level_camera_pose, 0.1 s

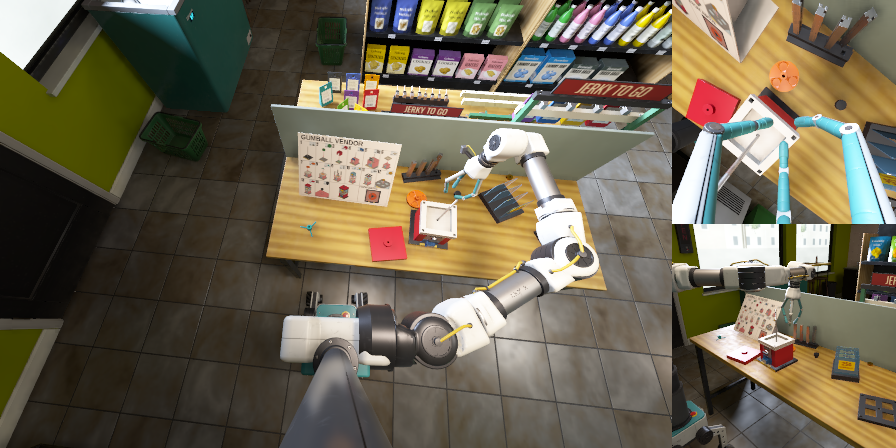R 463 898 490, -12 99 -1, 99 12 3, 38, tips 0 -25 200, 22 12 199, -22 12 200. Base. Camera 1125, -1 93 36, 100 1 0
R616725372488599499599512503038t500500500i500500500m500500500 B500500500

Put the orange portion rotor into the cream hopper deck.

R611732378482598501593518468037
